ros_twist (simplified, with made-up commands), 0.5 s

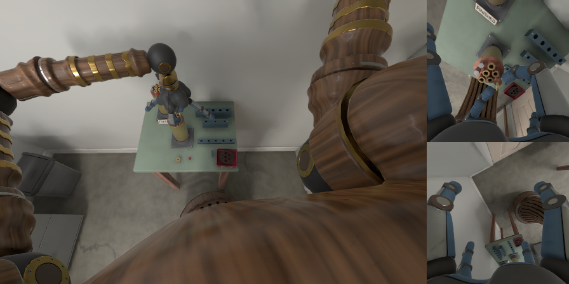R 108 -751 427, 0 0 -100, 0 100 0, 195, tips 0 -110 179, 109 0 179, 0 109 179, -109 0 179. L 535 -42 226, 0 0 -100, 86 -51 -1, 31, tips 0 25 162, 146 0 157, 0 -26 163, -146 0 158. Base. Camera 94 -26 828, 39 -16 -91, -37 -93 0

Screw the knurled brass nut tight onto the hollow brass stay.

right_twist: {linear: {x: 0.000, y: 0.000, z: 0.000}, angular: {x: 0.00, y: 0.00, z: 0.00}}
right_gripper: {position: 0.195}
right_thumb: {thumb_x: 0.000, thumb_y: 0.000, thumb_z: 0.000}
right_index: {index_x: 0.000, index_y: 0.000, index_z: 0.000}
right_middle: {middle_x: 0.000, middle_y: 0.000, middle_z: 0.000}
right_ring: {ring_x: 0.000, ring_y: 0.000, ring_z: 0.000}
left_twist: {linear: {x: -0.001, y: 0.000, z: 0.079}, angular: {x: 0.00, y: 0.00, z: 0.00}}
left_gripper: {position: 0.031}
left_thumb: {thumb_x: 0.000, thumb_y: 0.000, thumb_z: 0.000}
left_index: {index_x: 0.000, index_y: 0.000, index_z: 0.000}
left_middle: {middle_x: 0.000, middle_y: 0.000, middle_z: 0.000}
left_ring: {ring_x: 0.000, ring_y: 0.000, ring_z: 0.000}
cmd_vel: {linear: {x: 0.000, y: 0.000}, angular: {z: 0.000}}
